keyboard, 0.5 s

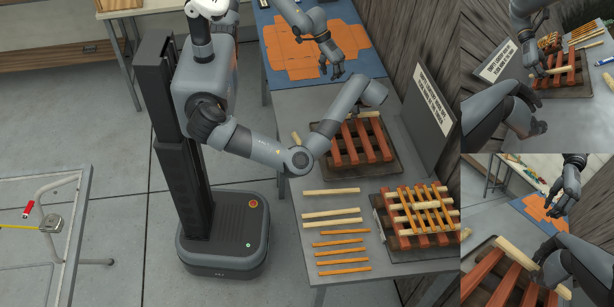R 355 1148 1092, -1 100 -1, -7 1 100, 13, tips 17 32 124, 25 63 125, 6 62 125, -13 42 57. L 292 1097 1266, 1 100 -1, -68 1 73, 27, tips 17 -25 124, 25 -69 125, 6 -69 124, -13 -40 67. Base. Camera 2100, -7 77 63, 100 9 0

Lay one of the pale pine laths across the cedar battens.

R> w1 q1 x13
